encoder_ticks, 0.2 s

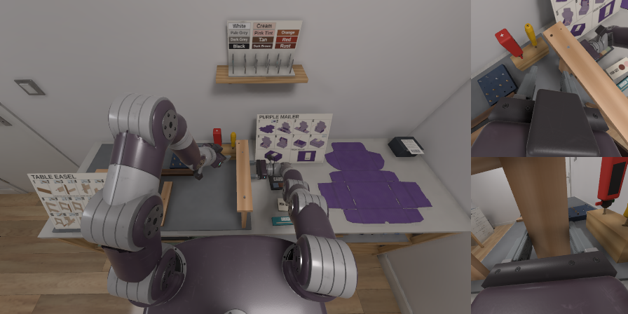R joints 10 115 8 12 -97 -97 -136, 531 -52 123, 1 100 -1, 100 -1 0, 70. L joints -12 23 24 117 -29 -31 -5, 502 42 297, 61 -38 -70, -67 -72 -20, 49. Torso joints 851. Base. Head -1 53. Camera 18 -3 919, 60 -1 -80, -2 -100 0
2167,3353,2140,2187,939,950,503,70,1917,2309,2317,3380,1719,1698,1991,49,851,0,0,2048,2033,2651

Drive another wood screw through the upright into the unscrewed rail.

2167,3352,2140,2187,941,948,504,59,1890,2363,2308,3276,1943,1799,1932,55,852,0,0,2048,2034,2651
